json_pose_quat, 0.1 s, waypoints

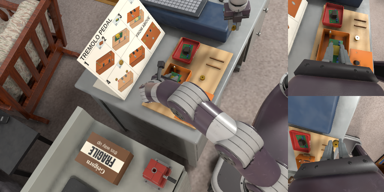R 370 -393 904, 1 0 -100, -90 -44 0, 20. L 519 -93 844, 0 -71 -70, -100 1 -1, 21. Base. Camera 186 362 1827, 37 -29 -88, -86 -48 -19
{"right": {"position": [0.370, -0.393, 0.904], "rotation": [0.001, -0.849, 0.528, -0.002], "gripper": 0.020}, "left": {"position": [0.519, -0.093, 0.844], "rotation": [0.273, 0.647, -0.657, 0.276], "gripper": 0.021}, "base": [0.000, 0.000, 0.000]}

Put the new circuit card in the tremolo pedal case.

{"right": {"position": [0.369, -0.394, 0.904], "rotation": [0.002, -0.850, 0.527, -0.003], "gripper": 0.000}, "left": {"position": [0.520, -0.092, 0.823], "rotation": [0.273, 0.647, -0.654, 0.280], "gripper": 0.000}, "base": [0.001, 0.000, 0.001]}
